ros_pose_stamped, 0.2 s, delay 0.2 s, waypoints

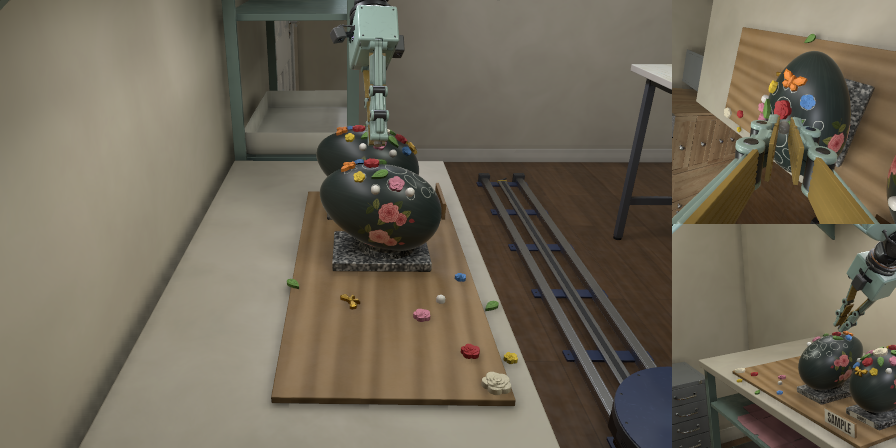R 928 140 1113, -5 64 -77, 16 -75 -64, 13. Base. Camera 965 1257 1446, 4 -90 -43, -100 -4 -1
pose: {position: {x: 0.9285, y: 0.1400, z: 1.1132}, orientation: {x: -0.937, y: -0.082, z: -0.005, w: 0.341}}
gripper: {position: 0.0132}
base: {forward: 0.0000, left: 0.0000, turn_left: 0.000}

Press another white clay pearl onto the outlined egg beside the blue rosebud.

pose: {position: {x: 0.9370, y: 0.0984, z: 1.0750}, orientation: {x: -0.912, y: -0.032, z: 0.017, w: 0.408}}
gripper: {position: 0.0103}
base: {forward: 0.0000, left: -0.0001, turn_left: 0.000}
